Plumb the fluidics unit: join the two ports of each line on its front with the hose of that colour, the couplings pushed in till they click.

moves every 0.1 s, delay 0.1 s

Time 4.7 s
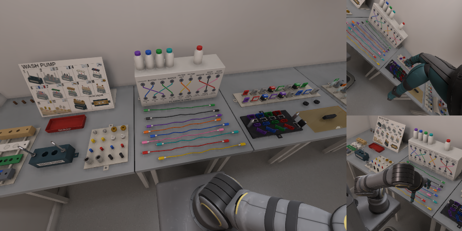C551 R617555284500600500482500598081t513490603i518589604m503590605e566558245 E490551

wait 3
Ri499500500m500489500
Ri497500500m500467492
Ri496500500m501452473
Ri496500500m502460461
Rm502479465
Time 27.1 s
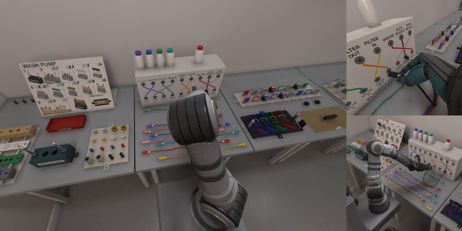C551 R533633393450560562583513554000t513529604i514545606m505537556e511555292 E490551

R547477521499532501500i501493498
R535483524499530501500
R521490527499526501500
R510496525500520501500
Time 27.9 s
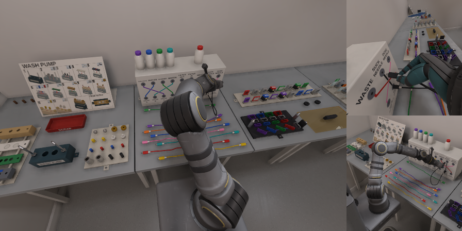C551 R553624408489561579599517500000t513529604i514544606m505538554e507562302 E490551

Rt501505499i501495498m500499501
Rm500499502
Rt500505499
hold
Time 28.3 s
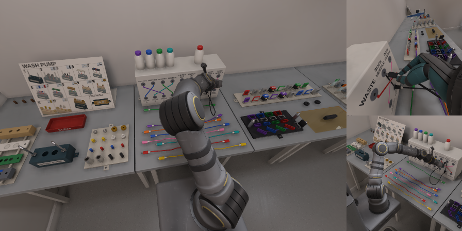C551 R553624409491561579599517499000t513529605i514545606m505537555e506563303 E490551

hold
R502500501
R503500502
R503500504
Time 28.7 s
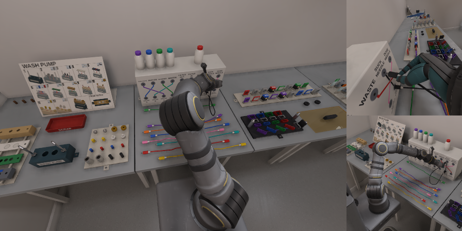C551 R553624409491561579599517499000t513529605i514545605m505537556e506563303 E490551

R501500505
R500500505
R499500505
R500500505
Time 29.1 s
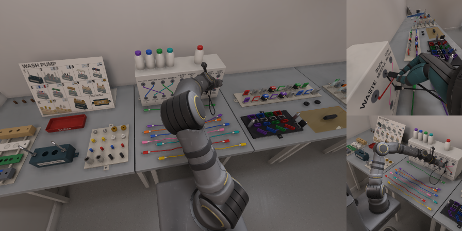C551 R553624410490561579599517499000t513529605i514545605m505537556e507564304 E490551

R500499505
hold
hold
R500500502
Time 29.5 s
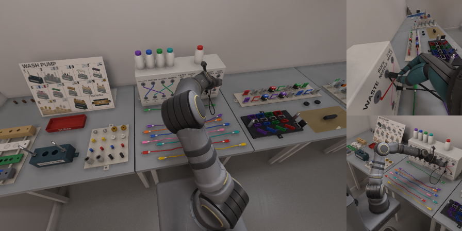C551 R553624412491561579599517499000t512529605i514545605m505537556e507564305 E490551

hold
Rt501506498i501494498
Rt501507498i501493498
R501499505t501508498i501492498m500500499
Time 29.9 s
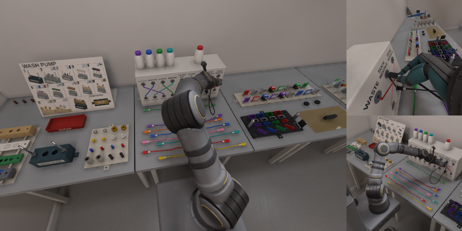C551 R553624412491561579599517499000t512529605i514545605m505537556e507564305 E490551

R502498508
R501498509t502508498m500501498
R499499509t503508498i502490497
R497500509
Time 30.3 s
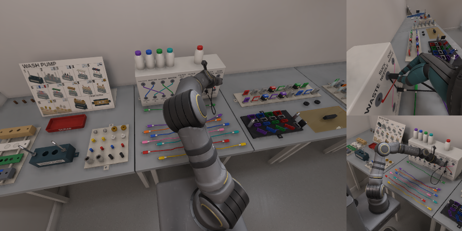C551 R554623413491561579599517498000t510530604i514545606m505537555e508565306 E490551

R496501510
hold
hold
hold
R496500509
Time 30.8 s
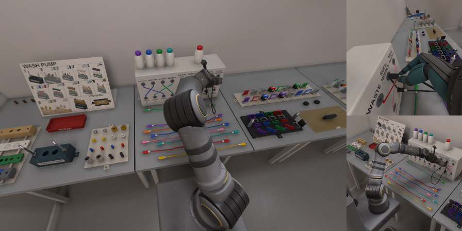C551 R554623414491561579599517498000t510531604i514545606m505538554e508565307 E490551

R496499510
R495499512
R494500514
R493502515
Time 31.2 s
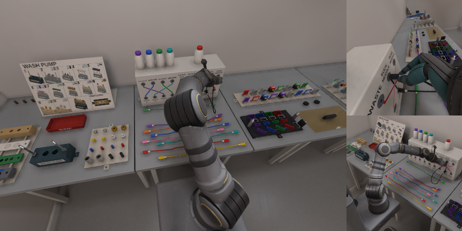C551 R554622415491561579599517498000t509531604i514545606m505538554e508565308 E490551

hold
R494503512
R495504509
R497504505
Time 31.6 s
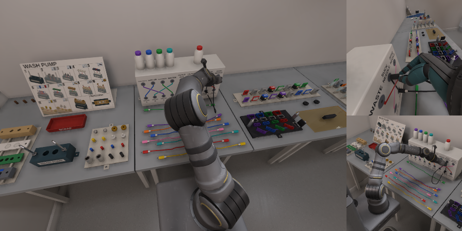C550 R554622416492561579599517497000t508532604i514546606m505538554e508566309 E490551

R499505502
R499504502
hold
hold
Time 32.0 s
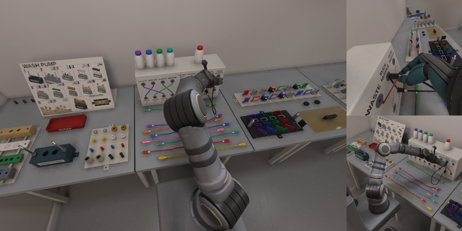C551 R554623414491561579599517498000t509531604i514545606m505538554e508565307 E490551

hold
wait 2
R498500505
R497499506
R495498508
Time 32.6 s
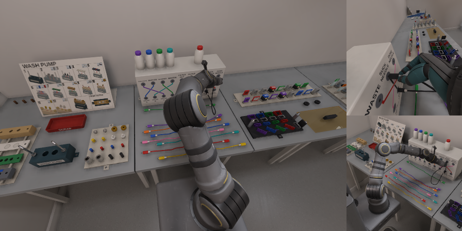C551 R554623414491561579599517498000t510531604i514545606m505538554e508565307 E490551

R493498509
R493499510
hold
R494501510
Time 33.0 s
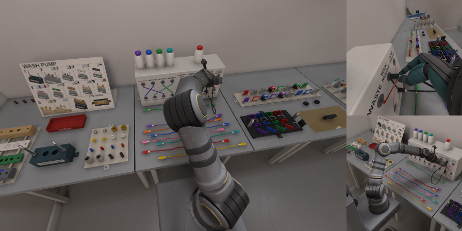C551 R554623415491561579599517498000t509531604i514545606m505538554e508565307 E490551

hold
hold
R494501511
R493501512
R493501513
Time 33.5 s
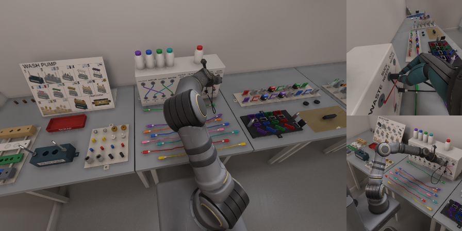C550 R553622415492561579599517497000t509531604i514545606m505538554e508565308 E490551

R492501514
hold
R493502512
hold
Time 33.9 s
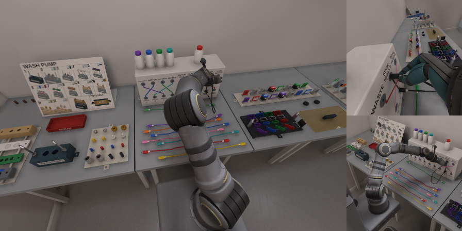C550 R553622416492561579599517497000t509532604i514546606m505538554e508566309 E490551

hold
R493502513
R492502514
R492502515
R492502515
hold
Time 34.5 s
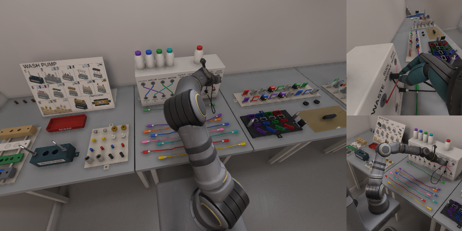C550 R553622416492562578599517497000t509532604i514546606m505538554e508566309 E490551

hold
hold
R492501515
hold
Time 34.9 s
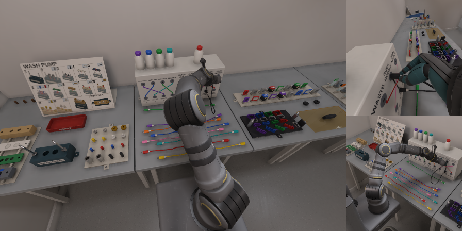C550 R553623417492562578599517497000t508533604i513547606m505538554e508566310 E490551

R493501512
R496502508
R499503503
R502503498
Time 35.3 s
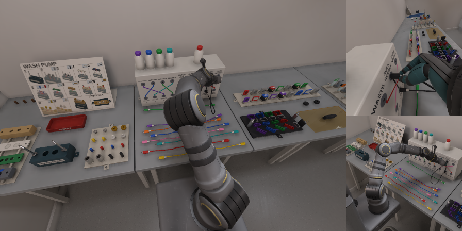C551 R553623416492561579599517497000t508533604i513548607m505538554e508566309 E490551

R502503499
R501502500
hold
R500501501
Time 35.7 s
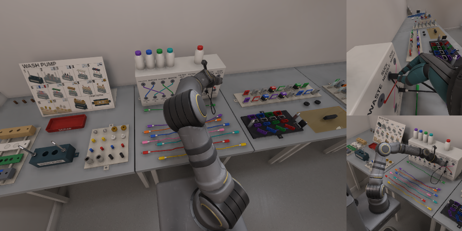C551 R554623414491561579599517499000t511530605i515544606m505538554e508565307 E490551

hold
Rt503508498
R500499499t503503499i500497499m500499502
R500496497t502494500i498509500m500500505
R499492493t502488500i498516500
R496487490500499501500t501487500i498517499m500500505
R487485487500496503500t500491500i499512499m500499503
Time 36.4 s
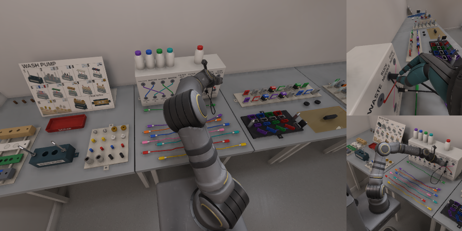C551 R554622413490561579599517499005t512526605i514550606m505537558e508564305 E490551

R476484486500494505500m500499503
R463486486500490508500i500501500
R451488487499488510500
R443490489499486511500e518480474
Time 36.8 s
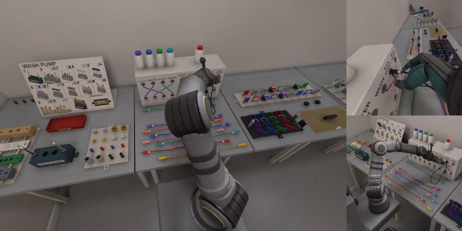C551 R546617408483560578597522505019t512517605i513562605m505536562e510558298 E490551

R439492489499485510500
R439498490499484508500
R440505490499484506500
R442517490499484504500
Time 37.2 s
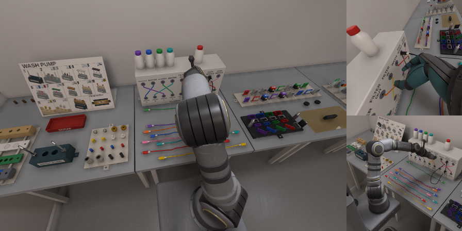C551 R525614404463557573592533521020t512517605i513562605m505536562e515552290 E490551

R444525491500484502500
R446534491501484500500
R447537492501484498500
R448540491502484497500
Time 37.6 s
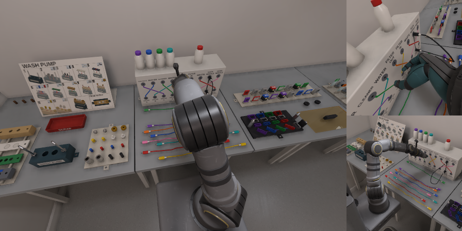C551 R505621401448556564585536538020t512517605i513562605m505536562e512553289 E490551

R448540491503484495500
R448540491505484493500
R448540491507485491500
R448540491509485490500
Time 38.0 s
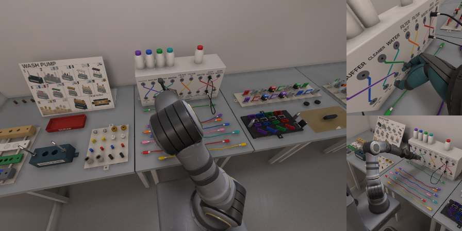C551 R486636397440557555578530555020t512517605i513562605m505536562e501559290 E490551

R450539491511485489500
R456538493511485490500e450558482
R464536494511486491500
R475532497509489493500
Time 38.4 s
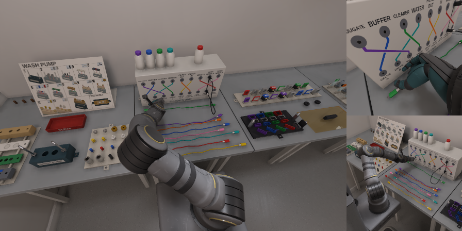C551 R469649394437559551570513571020t512517605i513562605m505536562e482576286 E490551

R484526499507492495500
R491518502505495497500
R496511503
R498506503
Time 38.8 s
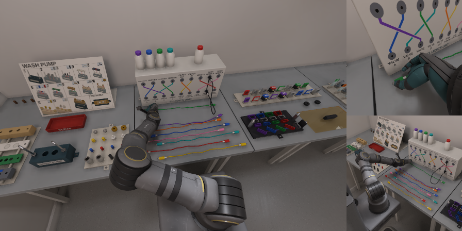C551 R462659393436559549562501579020t512517605i513562605m505536562e474592282 E490551

R499504502
R500505501
R501506501
R501509501
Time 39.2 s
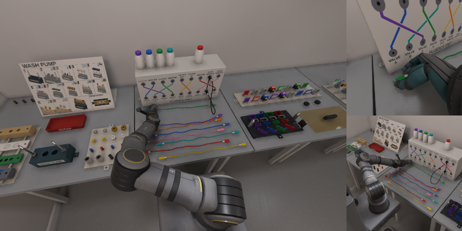C551 R460661394436559549561500579020t512517605i513562605m505536562e473595282 E490551

R501511501
R501511498
R502508494
R504504488
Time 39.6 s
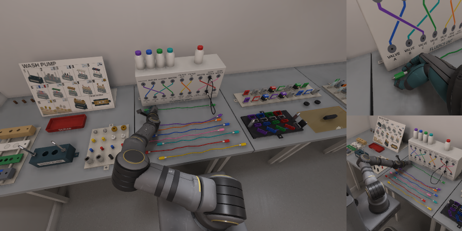C551 R460665394436559549561500579020t512517605i513562605m505536562e472598283 E490551

R504500484
R503495486
R502489491
R501485497
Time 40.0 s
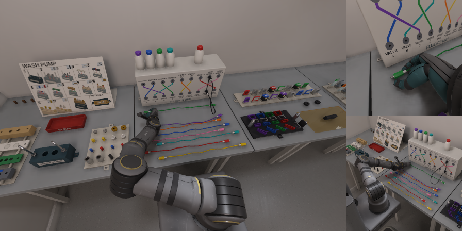C551 R461665389436559550561500579019t513517605i513562605m505536562e472598279 E490551

R501486499
R502490501499498500500
R503494502499496500500
R505497503499492500500e505492513
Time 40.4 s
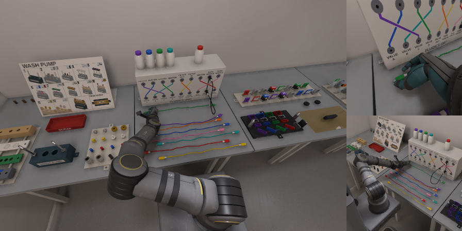C551 R461661388436559549561500579019t513517605i513562605m505536562e473593278 E490551

R507498505499489501500e506492517
R509498506499485501500
R511497507499482501500
R512497508498480501500
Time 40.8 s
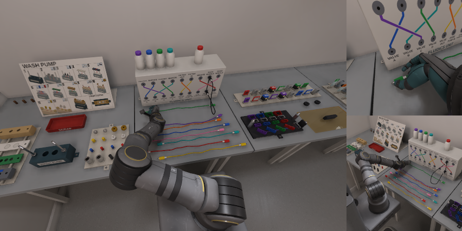C551 R463660389430559541551501586019t513517605i513562605m505536562e475590283 E490551

R512497508498479501500
R512496508498479501500
R512497507498478500500e516503532
R512497507498479500500
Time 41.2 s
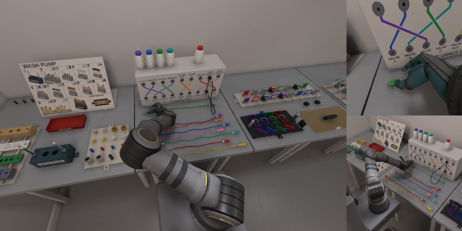C551 R466660391422559522529503596019t513517605i513562605m505536562e480587295 E490551

R511497508497479500500
R510498507498482500500
R508499506498484500500
R504501504499488500500
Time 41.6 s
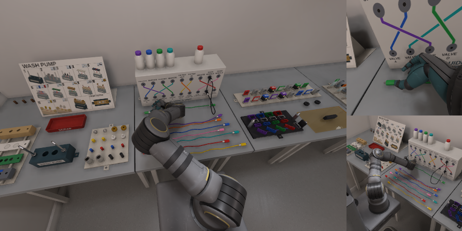C551 R470659393420559500505506600019t513517605i513562605m505536562e486589305 E490551

R501502503499492500500
R499503501
R498504500
R498503500
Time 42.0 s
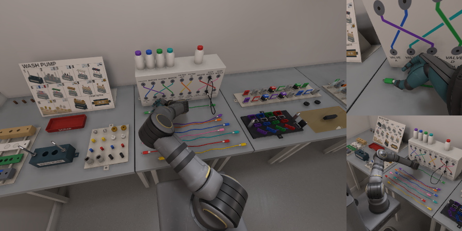C551 R470659394420560490493507600019t513517605i513562605m505536562e488591309 E490551

R498502500
hold
hold
hold
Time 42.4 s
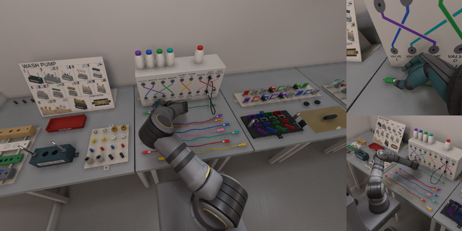C551 R469660394420560490493507600019t513517605i513562605m505536562e488592310 E490551

hold
hold
hold
R502499500
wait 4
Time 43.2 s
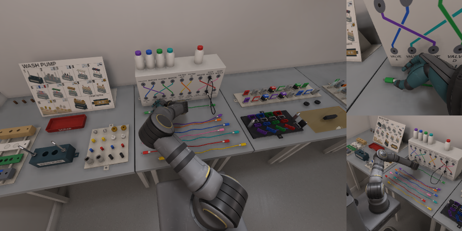C551 R470660394420560490493507600019t513517605i513562605m505536562e488591309 E490551

R497501499500499501500t500506500i500495500
R494503498500498501500
R490506496500497500500t500505500i500495500e496506498
R488509495500497500500t500504499i500496499e495508498
R489512495t500501500i500499500e495509498
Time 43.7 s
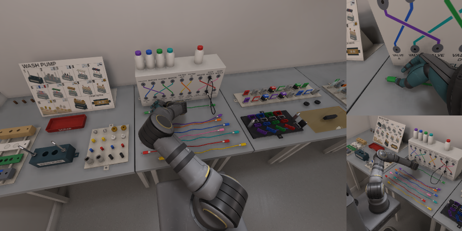C551 R467661393420559488491507599011t513523605i513557605m505536562e488592309 E490551

R492512497t500503499i500496499
R496510499t501505499i501494499m500500497
R499507500t500499500i500501500m499500500
R500503500i500503501m500500501
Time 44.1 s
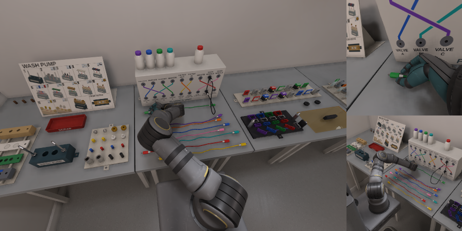C551 R464665392420559487489507599005t513526604i513552604m505536561e487595309 E490551

Ri499504501
Ri499504501
Ri499504501
Ri499505501
Rt500503500i499501501
Rt500505500i500498501
hold
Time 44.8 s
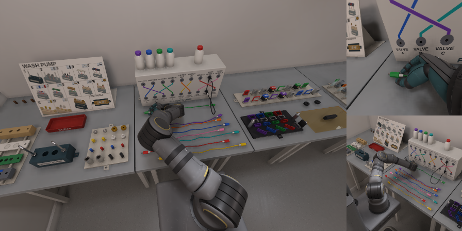C551 R464666392420559487489507599009t513523604i513553605m506536563e487595310 E490551

Rt500504500i500496500
Rt500504500i500495500
Ri500494500
Rt500504500i500494500
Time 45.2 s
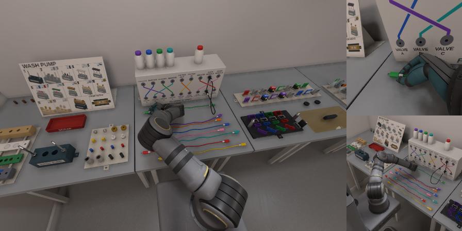C551 R464666392420559488490507599002t513528604i514550606m506536563e487595309 E490551

Rt500504500i500494499
Rt500501499i500496498
Rt500506498i501492497m500500498
Rt501509498i502490497m500500497
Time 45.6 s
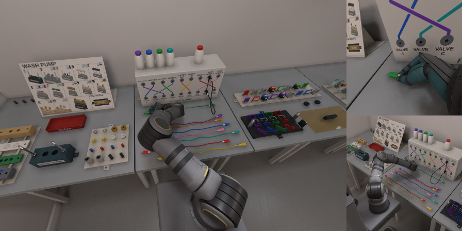C551 R464666392420559488490507599000t513530605i513546606m506536563e487595309 E490551

R501498500
R502495500m500500497
R504490500499502501500i501490497m500500497
R508485500498505502500t500507498i501492498
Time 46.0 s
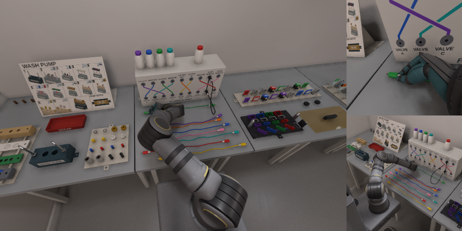C551 R465665392420559487490507599000t513530605i514545606m506536559e487595309 E490551

R514483499497510505500m500500498
R518483498496516508500e499483491
R523485497495522511500e499481488
R526487497495527513500e498480486
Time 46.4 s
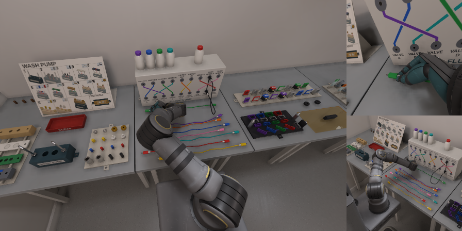C551 R468660392417555494499510600000t513529605i515544606m506536557e487590307 E490551

R527488496495530514500e499479484
R528488495496531514500e498479482
R528489495496532512500e498480480
R529489495496532510500e498480478
